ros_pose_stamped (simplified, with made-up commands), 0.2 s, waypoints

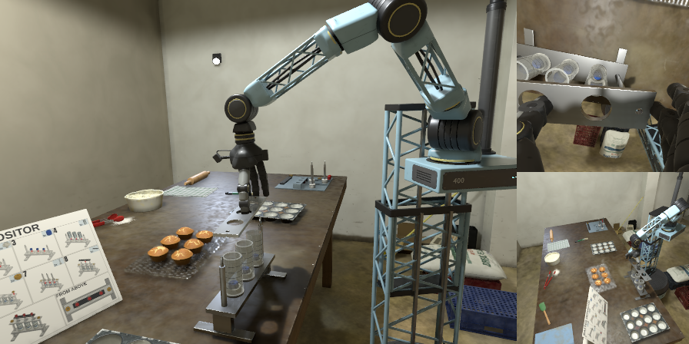R 132 -699 280, 1 6 -100, -96 29 1, 133, tips 0 -81 176, 30 95 176, 0 76 179, -30 96 176. Base. Camera 1119 -767 566, -98 9 -20, 10 99 -3
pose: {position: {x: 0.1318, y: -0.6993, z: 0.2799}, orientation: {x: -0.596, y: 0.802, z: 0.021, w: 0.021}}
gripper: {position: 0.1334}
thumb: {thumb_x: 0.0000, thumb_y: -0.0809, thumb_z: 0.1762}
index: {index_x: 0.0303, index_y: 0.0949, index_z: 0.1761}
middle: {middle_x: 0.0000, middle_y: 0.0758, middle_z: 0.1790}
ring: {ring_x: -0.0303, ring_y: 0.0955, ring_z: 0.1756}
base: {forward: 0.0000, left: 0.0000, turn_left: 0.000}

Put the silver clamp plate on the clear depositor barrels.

pose: {position: {x: 0.1347, y: -0.6964, z: 0.2676}, orientation: {x: -0.579, y: 0.815, z: 0.014, w: 0.023}}
gripper: {position: 0.1185}
thumb: {thumb_x: 0.0000, thumb_y: -0.0496, thumb_z: 0.1798}
index: {index_x: 0.0303, index_y: 0.0950, index_z: 0.1760}
middle: {middle_x: 0.0000, middle_y: 0.0302, middle_z: 0.1795}
ring: {ring_x: -0.0303, ring_y: 0.0959, ring_z: 0.1753}
